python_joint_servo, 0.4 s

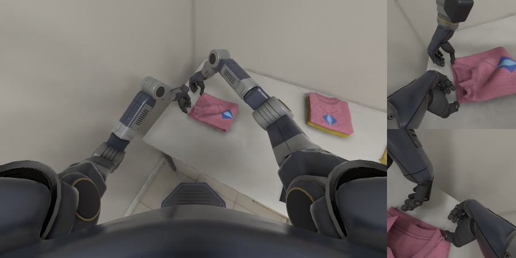R joints 7 68 -57 43 65 -67 -30, 649 -24 846, -6 -10 -99, 56 82 -12, 27, tips 15 26 124, 21 68 125, 4 68 125, -12 69 122, -28 70 109. L joints 27 41 -55 91 40 -76 29, 524 32 853, -18 -32 -93, -96 26 10, 27, tips 15 -26 124, 21 -68 125, 4 -68 125, -12 -68 122, -27 -70 109. Torso joints 534. Base. Head 0 60. Camera 101 0 1378, 50 0 -87, 0 -100 0
right.servo_j([0.119, 1.190, -0.994, 0.751, 1.142, -1.173, -0.532])
right.gripper.move(0.027)
right.move_thumb(0.015, 0.026, 0.124)
right.move_index(0.021, 0.068, 0.125)
right.move_middle(0.004, 0.068, 0.125)
right.move_ring(-0.012, 0.069, 0.122)
right.move_little(-0.028, 0.070, 0.109)
left.servo_j([0.466, 0.718, -0.961, 1.590, 0.701, -1.335, 0.509])
left.gripper.move(0.027)
left.move_thumb(0.015, -0.026, 0.124)
left.move_index(0.021, -0.068, 0.125)
left.move_middle(0.004, -0.068, 0.125)
left.move_ring(-0.012, -0.068, 0.122)
left.move_little(-0.027, -0.070, 0.109)
torso.move(0.534)
base.move(0.000, 0.000, 0.000)
head.move(-0.002, 1.048)

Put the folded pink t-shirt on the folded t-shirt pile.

right.servo_j([0.187, 1.179, -0.953, 0.872, 1.155, -1.189, -0.514])
right.move_ring(-0.013, 0.069, 0.122)
left.servo_j([0.433, 0.796, -0.997, 1.683, 0.579, -1.453, 0.578])
left.move_little(-0.028, -0.069, 0.109)
head.move(0.000, 1.046)
